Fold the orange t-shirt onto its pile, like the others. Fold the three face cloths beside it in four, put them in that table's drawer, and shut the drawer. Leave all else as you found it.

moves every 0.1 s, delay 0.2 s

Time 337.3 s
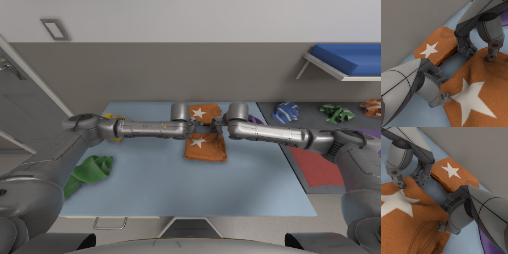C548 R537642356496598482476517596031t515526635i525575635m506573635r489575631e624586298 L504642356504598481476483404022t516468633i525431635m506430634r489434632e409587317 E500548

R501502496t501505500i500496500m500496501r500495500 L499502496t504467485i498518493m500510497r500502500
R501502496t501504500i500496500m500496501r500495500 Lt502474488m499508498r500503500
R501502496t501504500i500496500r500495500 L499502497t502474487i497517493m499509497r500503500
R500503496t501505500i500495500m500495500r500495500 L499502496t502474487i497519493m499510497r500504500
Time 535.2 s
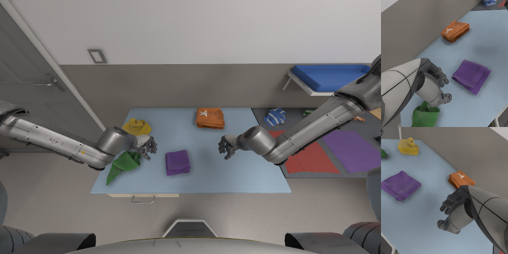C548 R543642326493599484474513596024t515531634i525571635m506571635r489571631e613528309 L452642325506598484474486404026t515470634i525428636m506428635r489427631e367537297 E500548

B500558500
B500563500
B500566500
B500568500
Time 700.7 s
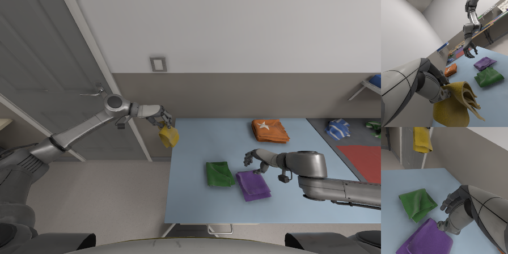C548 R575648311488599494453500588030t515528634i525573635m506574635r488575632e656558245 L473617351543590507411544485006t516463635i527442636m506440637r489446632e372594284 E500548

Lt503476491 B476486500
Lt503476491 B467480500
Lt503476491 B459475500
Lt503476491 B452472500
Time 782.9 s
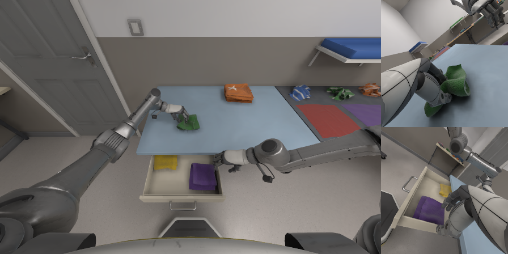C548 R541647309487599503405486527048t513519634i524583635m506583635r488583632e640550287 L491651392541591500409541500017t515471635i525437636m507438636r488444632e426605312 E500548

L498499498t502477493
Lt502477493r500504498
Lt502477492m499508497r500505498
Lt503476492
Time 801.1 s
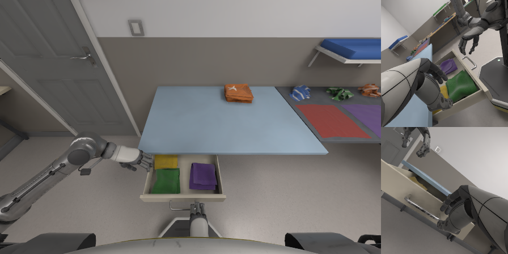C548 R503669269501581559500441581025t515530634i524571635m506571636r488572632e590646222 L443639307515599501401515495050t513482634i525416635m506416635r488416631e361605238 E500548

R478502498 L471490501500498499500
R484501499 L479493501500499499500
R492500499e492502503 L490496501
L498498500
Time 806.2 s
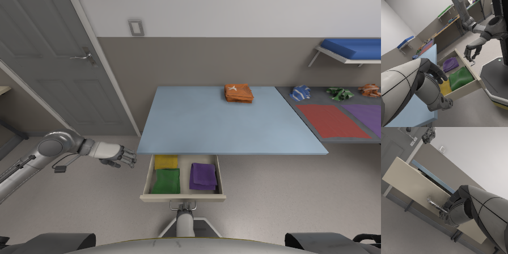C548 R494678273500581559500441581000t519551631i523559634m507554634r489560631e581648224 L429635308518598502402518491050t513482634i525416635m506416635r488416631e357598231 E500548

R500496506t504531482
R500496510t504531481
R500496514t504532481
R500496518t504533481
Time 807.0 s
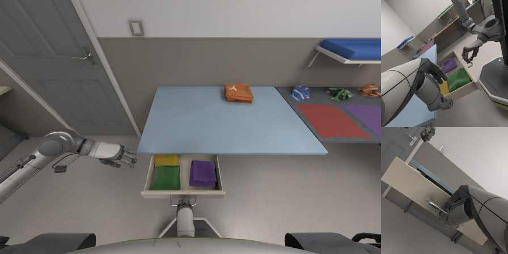C548 R493678281500581559499441581000t518548632i523557634m507551632r489557629e581649229 L429635309518598502402518492050t513482634i525416635m506416635r488416631e357598232 E500548

R500496525t504534481
R500496526t504534481
R500496526t504534481
R500496526t504534481
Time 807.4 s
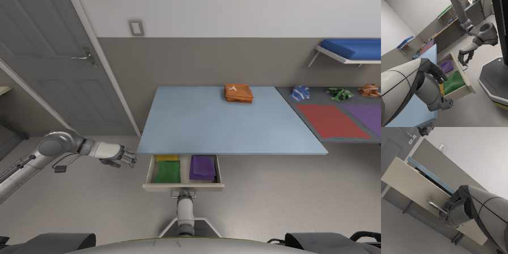C548 R493678289500581559500441581000t518548632i523557634m507551632r489557629e580649233 L429635309518598502402518492050t513482634i525416635m506416635r488416631e357598232 E500548

R500496526t504534481
R501496526t504534481
R501496526t504534481
R500496525t504534481
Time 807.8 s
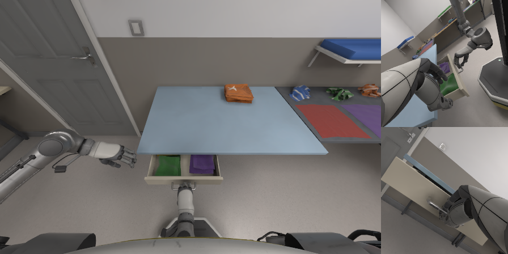C548 R493678298500581559500441581000t518548632i523557634m507551632r489556629e580648238 L429635309518598502402518492050t513482634i525416635m506416635r488416631e357598232 E500548

R500496525t504534481
R501496525t504534481
R501496525t504534481
R501496524t504534481
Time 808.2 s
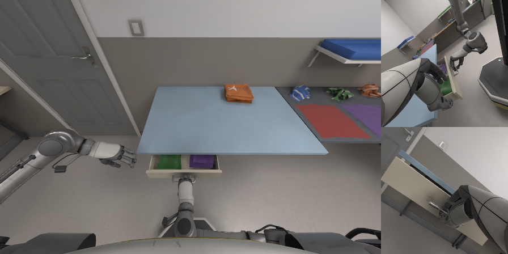C548 R493678307500581559500441581000t518548632i523557634m507551632r489556629e580648242 L429635308518598502402518491050t513482634i525416635m506416635r488416631e357598232 E500548

R500496523t504534481
R500496521t504534481
R501496519t504534481
R501496517t504534481
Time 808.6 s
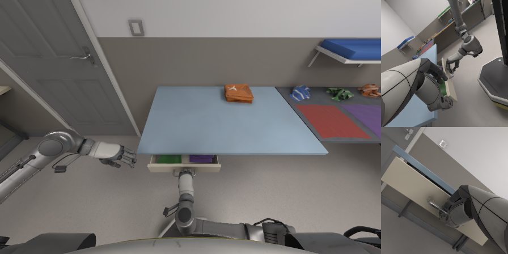C548 R493678315500581559500441581000t518548632i523557634m507551632r489556629e579648246 L429635308518598502402518491050t513482634i525416635m506416635r488416631e357598232 E500548

R500496515t504534481
R500496513t504534481
R501496512t504534481
R501496510t504534481
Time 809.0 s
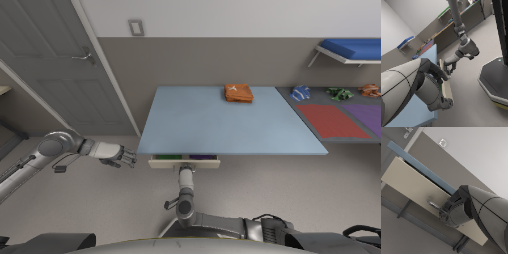C548 R493678320500581559500441581000t518548632i523557634m507551632r489556629e578647248 L429635308518598502402518491050t513482634i525416635m506416635r488416631e357598232 E500548

R500496508t504534481
R500496506t504534481
Rt504534481
Rt504534481
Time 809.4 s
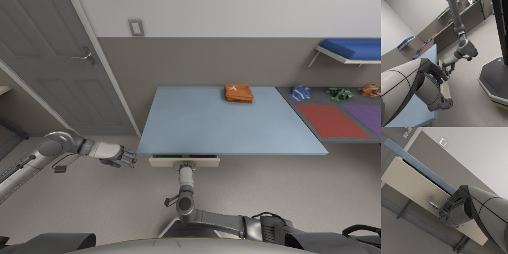C548 R493678322500581559500441581000t518548632i523557634m507551632r489556629e578647250 L429635308518598502402518491050t513482634i525416635m506416635r488416631e357598232 E500548

Rt504534481
Rt504534481
R501496506t504534481
R501496508t504534481
R500496509t504534481
R500496509t504534481
R501496509t504534481
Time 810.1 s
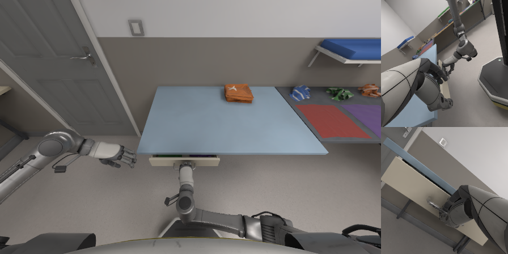C548 R493678323500581559500441581000t518548632i523557634m507551632r489556629e578647250 L429635308518598502402518491050t513482634i525416635m506416635r488416631e357598232 E500548

R501496509t504534481
R500496509t504534481
R500496509t504534481
R500496509t504534481
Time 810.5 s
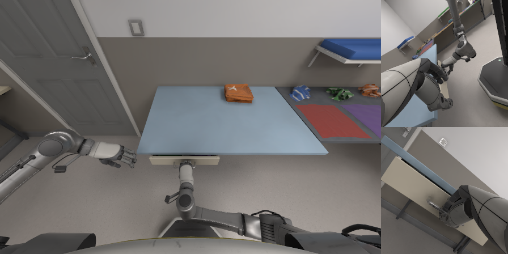C548 R493678326500581559500441581000t518548632i523557634m507551632r489556629e578647252 L429635308518598502402518492050t513482634i525416635m506416635r488416631e357598232 E500548

R500496508t504534481
R500496508t504534481
R500496509t504534481
R501495509t504534481
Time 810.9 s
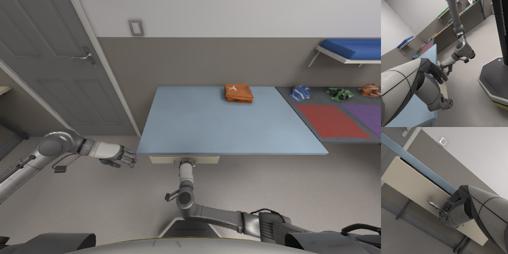C548 R493678327500581559500441581000t518548632i523557634m507551632r489556629e577647252 L429635308518598502402518492050t513482634i525416635m506416635r488416631e357598232 E500548

R501495508t504534481
R500495507t504534481
R500495507t504534481
R501496507t504534481
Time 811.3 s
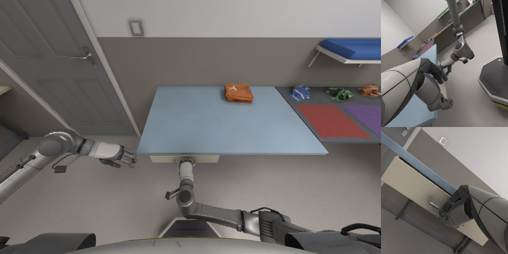C548 R493678329500581559500441581000t518548632i523557634m507551632r489556629e577646253 L429635308518598502402518491050t513482634i525416635m506416635r488416631e357598232 E500548

R501496507t507533481
R501495507t507532480i498482491m498495497
R500495507t506526485i499486493m498497498r500501501
R500495507
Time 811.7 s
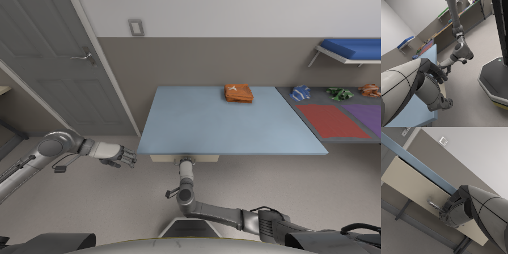C548 R493678330500581559500441581000t518548632i523557634m507551632r489556629e577646254 L429635308518598502402518492050t513482634i525416635m506416635r488416631e357598232 E500548

R501495507t507530481i495486493m500496498r500499500
R501496507i497486492
R501496507t507530481
R501495507r500499500
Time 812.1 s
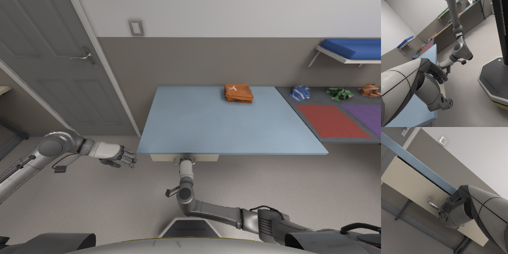C548 R493678332500581559500441581000t518548631i525556634m505549631r489555629e577646255 L429635308518598502402518491050t513482634i525416635m506416635r488416631e357598232 E500548

R501495508t506529481i497488493
R501495508t506529482i497489494
R501494508t506528482i496490495e500498509
R501499499500500500500i495493496r500499500
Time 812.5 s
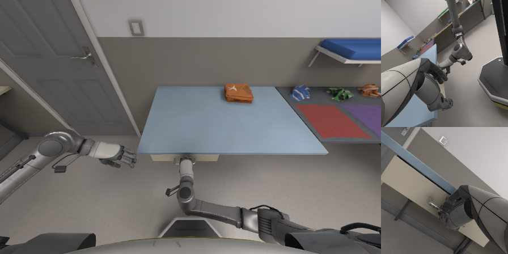C548 R493678333500581559500441581000t518547630i527554632m505548631r489554629e577646255 L429635308518598502402518492050t513482634i525416635m506416635r488416631e357598232 E500548

R501499498t506528483
Rt506525484i497491495
Rt505522485
hold
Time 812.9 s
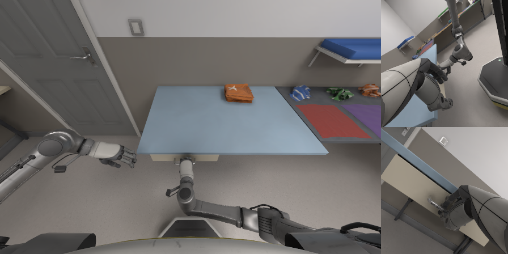C548 R494679332500580559499441580000t519551628i527557633m505547630r489553629e577646255 L429635308518598502402518491050t513482634i525416635m506416635r488416631e357598231 E500548

Ri496491495
Rt505521486i496491496
hold
hold
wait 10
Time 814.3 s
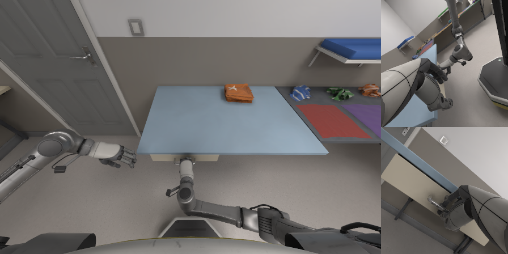C548 R494679332500581559499441581000t519552626i529555633m505546630r489553629e577646255 L429635308518598502402518491050t513482634i525416635m506416635r488416631e357598231 E500548

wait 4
Ri496491497
hold
hold
hold
R500494500t503515490i496494497m500501500r500501500
R500494499t500501497i497504501m501509502r500507501
R500493498t497483503i499516505m501520505r500516502
R500493497t496476504i501521505m501522505r500513502
R501494495t496479504m501517503r500512501
R501497497499501501500t497485504i499508500m501514502r500506501
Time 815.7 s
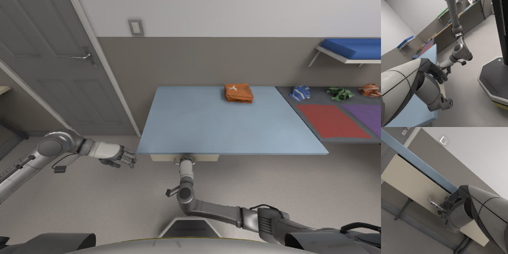C548 R493679332500580559499441580000t519547627i528560634m505554632r489559630e577646255 L429635308518598502402518491050t513482634i525416635m506416635r488416631e357598231 E500548

R501498498t499495503i498503499m501511502
R501498498t500500502i497500498m501511502
Rt500503501i497499499m501510503
R502498499t500503501i499499500m501510503
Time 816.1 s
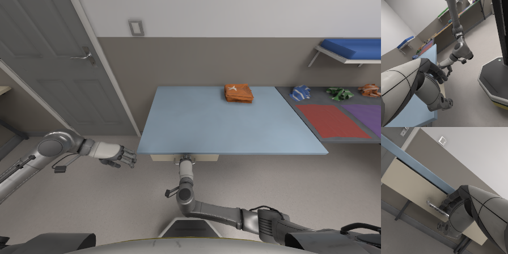C548 R493677330500581559501441581030t514525633i527574637m506568634r489571631e577646254 L429635308518598502402518491050t513482634i525416635m506416635r488416631e357598232 E500548

Ri500499500
Rt500502500m500509502
Ri500499500m500508502
R501500501t500501500
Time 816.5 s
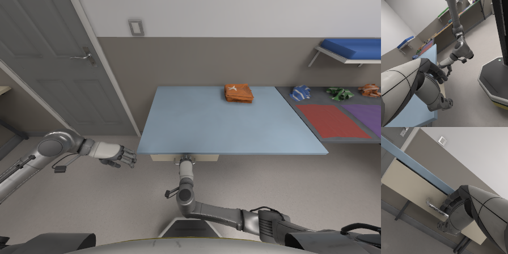C548 R493676330500581559501441581027t515529633i526572636m507571635r489571632e577646254 L429635308518598502402518491050t513482634i525416635m506416635r488416631e357598232 E500548

Ri499499500
Rt500501501m500508502
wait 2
R501498499
R502496498
R502494496
R502494494m500504501
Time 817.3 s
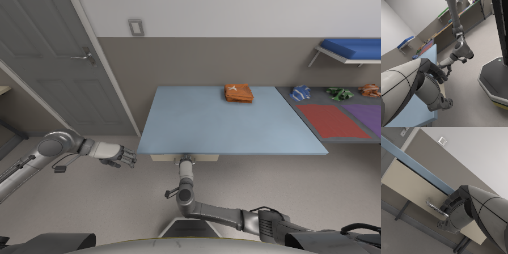C548 R493676329500581559501441581026t515530634i525572636m507572636r489571632e577646254 L429635308518598502402518491050t513482634i525416635m506416635r488416631e357598232 E500548

R501493493
R501493493m500496499
R501494494500499500500m500494499
R501495495m500494499
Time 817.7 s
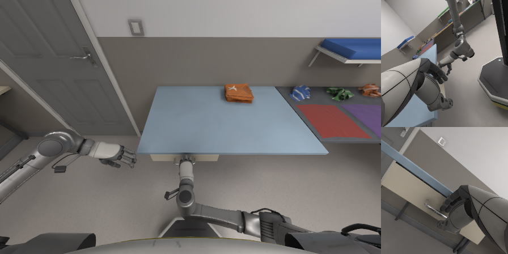C548 R493673327500581559501441581029t515530634i525572636m507578637r489571632e578647252 L429635308518598502402518491050t513482634i525416635m506416635r488416631e357598231 E500548

hold
hold
hold
R501494495t500497500i500502500m500503500r500503500
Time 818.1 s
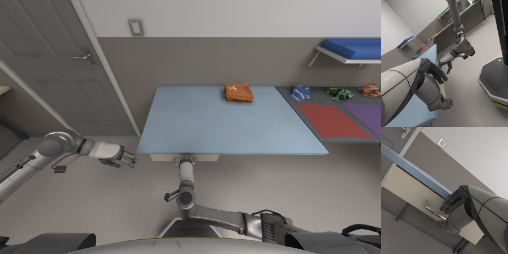C548 R494672325499581559500441581026t515530634i525572636m507571636r489571632e578647251 L429635308518598502402518491050t513482634i525416635m506416635r488416631e357598231 E500548

R502488490499501500500t499494500i500506500m500506500r500507500
R504483485498501500500t499491500i500509500m500509500r500510500
R505482483498500500500t498491500i500510500m500510500r500510500
R508485482497499499500
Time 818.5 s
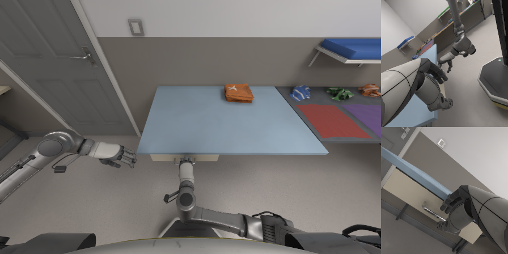C548 R494668322500582557500443582036t514525635i525577636m507577636r489578632e579647249 L429635308518598502402518491050t513482634i525416635m506416635r488416631e357598231 E500548

R513488483496498499500m500504499
R518491483495497500500
R523492484495497500500e525494492
R526494485496497500500e528493493
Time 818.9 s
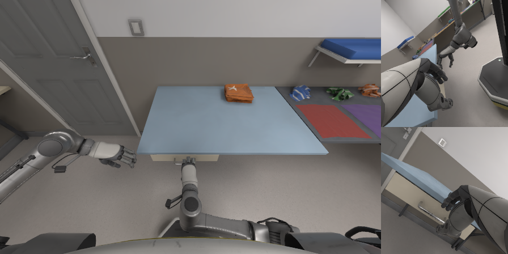C548 R498663316499585553498447585049t513519635i525584636m507584635r489584632e582647245 L429635308518598502402518491050t513482634i525416635m506416635r488416631e357598231 E500548

R526495486496497500500e529492492
R525496486495497500500e529491492
R525496487496496499500
R525497489496496499500
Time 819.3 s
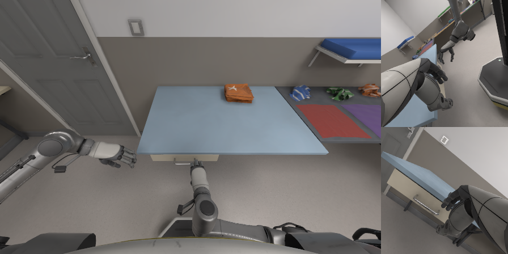C548 R509661308496589546494454588049t513518635i525584636m507584635r489584632e597643240 L429635308518598502402518492050t513482634i525416635m506416635r488416631e357598231 E500548

R526497490496496499500
R527498490496496500500e532483495
R526498491496496500500e532482496
R522498493497497500500e525484497
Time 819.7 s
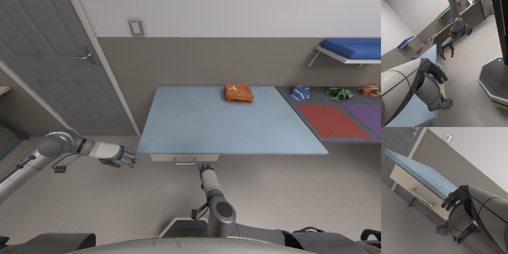C548 R520660304494591540487459590049t513518635i525584636m507584635r489584632e610637237 L429635308518598502402518491050t513482634i525416635m506416635r488416631e357598231 E500548

R516499495498498499500e518487498
R509499497e509493499
hold
hold
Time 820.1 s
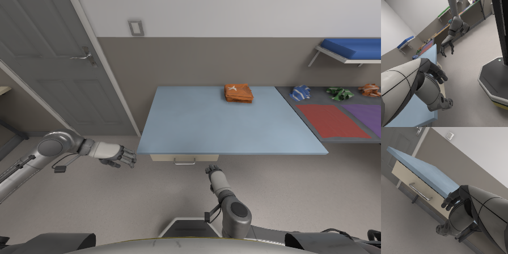C548 R527660302494593537484462591049t513518635i525584636m507584635r489584632e618632236 L429635308518598502402518492050t513482634i525416635m506416635r488416631e357598231 E500548

hold
hold
hold
hold
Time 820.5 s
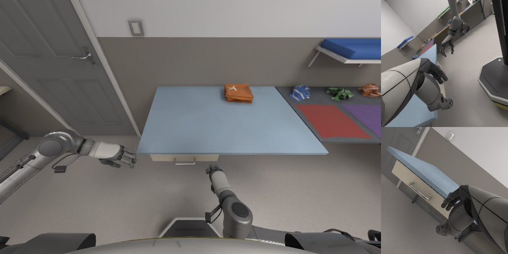C548 R527660302494593537484462591049t513518635i525584636m507584635r489584632e618632236 L429635308518598502402518491050t513482634i525416635m506416635r488416631e357598231 E500548

hold
hold
hold
hold
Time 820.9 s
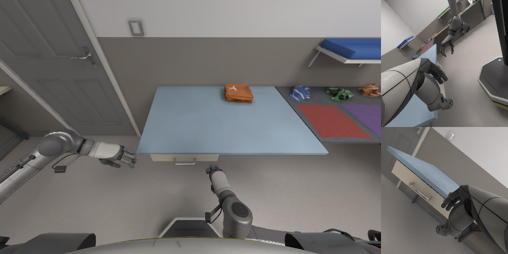C548 R527660302494593537484462591049t513518635i525584636m507584635r489584632e618632236 L429635308518598502402518491050t513482634i525416635m506416635r488416631e357598231 E500548

hold
hold
R501500499
done
